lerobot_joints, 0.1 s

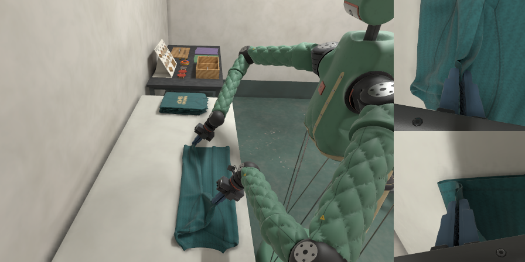R joints 71 57 -111 117 21 -57 0, 691 -278 51, 58 0 -82, -82 0 -58, 3. L joints 62 55 -105 132 14 -74 5, 571 194 81, 58 0 -81, -81 0 -58, 4. Torso joints 829. Base. Camera 617 982 936, 4 -84 -54, -100 -6 1
{"right_j1.pos": 71.5, "right_j2.pos": 56.8, "right_j3.pos": -111.0, "right_j4.pos": 117.0, "right_j5.pos": 21.2, "right_j6.pos": -56.8, "right_j7.pos": -0.2, "right_grip.pos": 2, "left_j1.pos": 62.0, "left_j2.pos": 54.8, "left_j3.pos": -104.9, "left_j4.pos": 131.5, "left_j5.pos": 14.3, "left_j6.pos": -74.2, "left_j7.pos": 4.8, "left_grip.pos": 4, "t1.pos": 829.3, "forward.pos": 0.0, "left.pos": 0.0, "turn_left.pos": 0.0}

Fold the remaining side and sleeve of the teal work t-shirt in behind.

{"right_j1.pos": 75.2, "right_j2.pos": 55.8, "right_j3.pos": -112.1, "right_j4.pos": 115.6, "right_j5.pos": 31.0, "right_j6.pos": -56.4, "right_j7.pos": -5.1, "right_grip.pos": 0, "left_j1.pos": 68.1, "left_j2.pos": 54.9, "left_j3.pos": -103.4, "left_j4.pos": 130.8, "left_j5.pos": 27.2, "left_j6.pos": -73.2, "left_j7.pos": 0.4, "left_grip.pos": 0, "t1.pos": 829.9, "forward.pos": -0.2, "left.pos": 0.0, "turn_left.pos": 0.0}
